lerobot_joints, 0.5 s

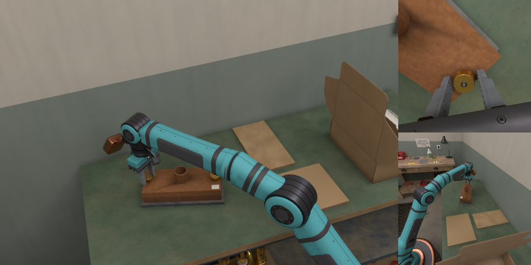R joints -23 34 54 0 92 3, 903 366 85, -1 0 -100, -35 94 0, 38. Base. Camera -183 754 1138, 69 -39 -61, -55 -83 -8
{"j1.pos": -23.5, "j2.pos": 33.8, "j3.pos": 54.0, "j4.pos": 0.0, "j5.pos": 92.2, "j6.pos": 3.0, "grip.pos": 35, "forward.pos": 0.0, "left.pos": 0.0, "turn_left.pos": 0.0}

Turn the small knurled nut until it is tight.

{"j1.pos": -23.5, "j2.pos": 33.8, "j3.pos": 53.9, "j4.pos": -0.1, "j5.pos": 92.2, "j6.pos": -69.4, "grip.pos": 35, "forward.pos": 0.1, "left.pos": 0.0, "turn_left.pos": 0.0}
